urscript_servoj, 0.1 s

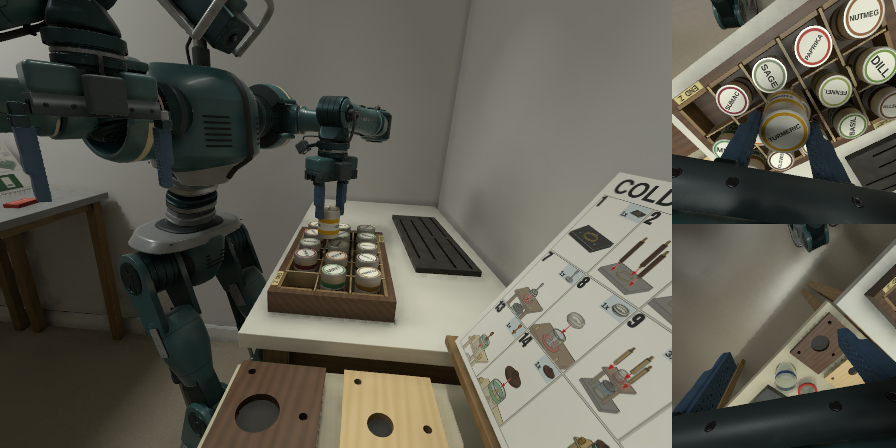R joints 116 93 -85 133 -68 114 -120, 259 -361 263, -1 0 -100, 26 97 0, 110. L joints 88 22 -85 113 91 -95 68, 356 28 152, 0 1 -100, 39 92 0, 48. Torso joints 427. Base. Camera 649 -575 347, -39 86 -32, 90 43 5
servoj([2.0265, 1.6205, -1.4788, 2.3252, -1.1880, 1.9819, -2.0958]) # right
rq_move(0) # right
servoj([1.5404, 0.3811, -1.4805, 1.9796, 1.5800, -1.6601, 1.1918]) # left
rq_move(144) # left
set_torso([0.427])
set_base([0.000, 0.000, 0.0000])

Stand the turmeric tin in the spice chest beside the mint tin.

servoj([2.0254, 1.6227, -1.4800, 2.3257, -1.1891, 1.9798, -2.0977]) # right
servoj([1.5548, 0.2153, -1.4995, 1.8409, 1.5742, -1.6404, 1.2186]) # left
rq_move(163) # left
